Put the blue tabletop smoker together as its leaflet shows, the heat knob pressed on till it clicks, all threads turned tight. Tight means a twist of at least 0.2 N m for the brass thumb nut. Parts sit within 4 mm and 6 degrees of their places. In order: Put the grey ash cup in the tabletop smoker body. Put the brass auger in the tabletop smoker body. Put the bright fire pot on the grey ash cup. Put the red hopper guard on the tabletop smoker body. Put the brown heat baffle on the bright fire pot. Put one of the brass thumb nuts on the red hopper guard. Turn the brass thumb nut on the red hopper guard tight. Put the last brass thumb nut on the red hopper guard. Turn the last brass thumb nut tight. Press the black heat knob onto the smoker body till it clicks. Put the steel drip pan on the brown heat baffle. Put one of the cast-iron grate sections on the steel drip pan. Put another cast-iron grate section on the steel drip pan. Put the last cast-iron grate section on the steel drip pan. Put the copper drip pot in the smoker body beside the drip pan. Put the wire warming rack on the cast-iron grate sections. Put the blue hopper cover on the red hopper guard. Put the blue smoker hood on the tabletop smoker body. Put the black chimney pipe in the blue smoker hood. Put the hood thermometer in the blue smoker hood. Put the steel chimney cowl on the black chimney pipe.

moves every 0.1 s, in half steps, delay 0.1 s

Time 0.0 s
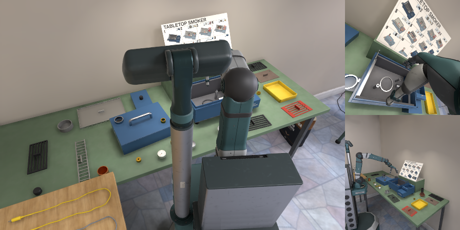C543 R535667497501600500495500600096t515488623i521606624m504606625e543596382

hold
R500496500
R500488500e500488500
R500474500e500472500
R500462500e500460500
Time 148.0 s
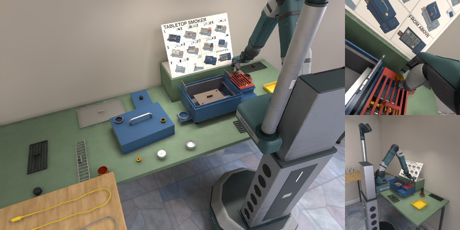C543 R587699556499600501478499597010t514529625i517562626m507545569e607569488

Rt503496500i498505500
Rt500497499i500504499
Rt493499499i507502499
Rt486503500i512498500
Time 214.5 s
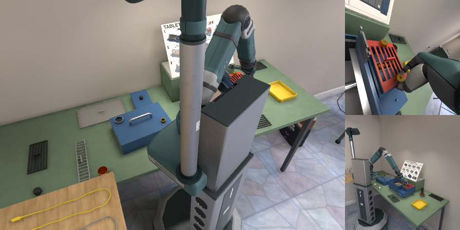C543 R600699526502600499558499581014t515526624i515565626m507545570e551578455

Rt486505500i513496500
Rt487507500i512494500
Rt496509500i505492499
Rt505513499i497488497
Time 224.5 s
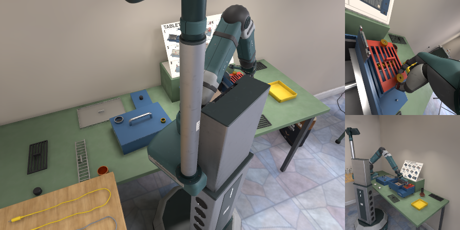C543 R600699525502600499558499581014t506526624i524564626m507545570e551578455

Rt505513499i497488498
Rt512516498i492484495
Rt515511498
hold
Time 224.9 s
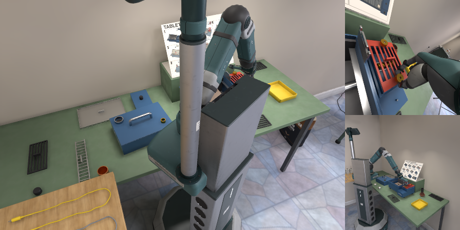C543 R600699525502600499558499581002t502534625i529557626m507545570e551578455

Ri494488495
Rt513512497i493487494
Rt514513496i493487494
Rt514514495i493486493
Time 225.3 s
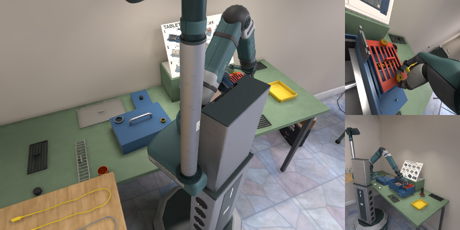C543 R600699526502600499558499581005t505531625i525558626m507545570e551579455

Rt514516495
Rt513517495i496485494
Rt511518494i498484494
Rt505500500i497500500
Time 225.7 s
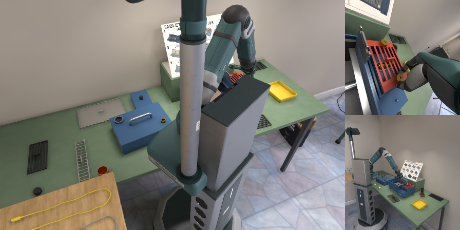C543 R600699526502600499558499582010t511528625i519562626m507545570e551579455

Rt503498500i498503500
Rt501496500i499504500
Rt498497499i502503499
Rt492499499i507501499
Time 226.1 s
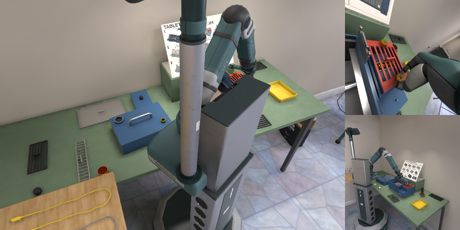C543 R600699526502600499558499581014t515526625i515565626m507545570e551579455

Rt487504500i512497500
Rt486507500i513494500
Rt492508500i508492500
Rt501511499i500489498
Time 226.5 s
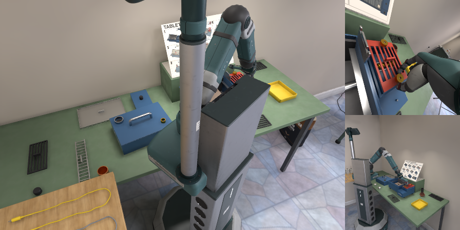C543 R600699525502600499558499581012t503527625i527564626m507545570e551578455

Rt510515498i494485496
Rt513516498i492484495
Rt514511499i493488496
Rt514511498
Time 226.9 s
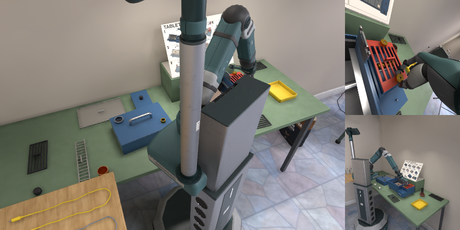C543 R600699525502600499558499581002t502534624i528556625m507545570e551578455

Rt514511497i494488494
Rt514513496i494487494
Rt514514496
Rt514515495i495486494
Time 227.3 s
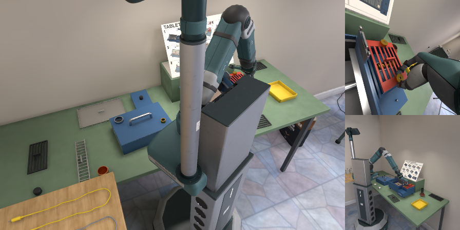C543 R600699526502600499558499581006t505531625i524559626m507545570e551578455

Ri496485494
Rt512518494i496484494
Rt511518494
Rt504499499i498502499
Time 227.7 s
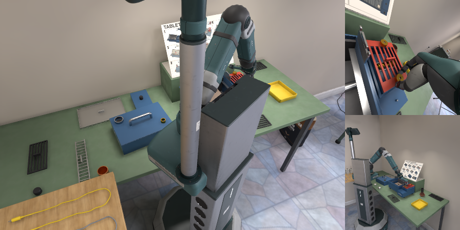C543 R600699526502600499558499581010t512528625i518562626m507545570e551579455

Rt502496500i500504500
Rt499496500i501504500
Rt494498500i505502500
Rt489502500i511498500
